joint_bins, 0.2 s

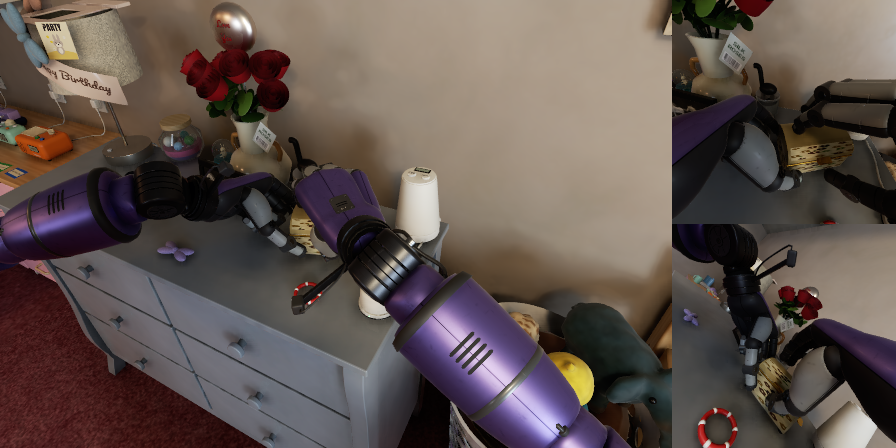R joints 61 15 -63 102 22 -41 30, 809 209 94, 46 45 -77, 45 63 64, 90, tips 26 24 217, 37 140 220, 7 140 219, -22 141 213, -48 144 191. L joints 54 55 -52 116 40 -59 96, 836 272 32, 25 -61 -75, -91 -41 3, 58, tips 26 -23 218, 26 -139 220, 11 -76 119, -17 -71 106, -37 -70 96. Torso joints 393. Camera 232 -207 644, 67 42 -61, 49 -87 -6

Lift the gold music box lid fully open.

133 126 126 120 136 135 124 136 128 128 128 128 128 128 128 128 128 128 128 128 128 128 128 128 128 128 128 128 128 128 66 128 128 128 128 128 128 128 128 124 127 128 125 127 127 126 128
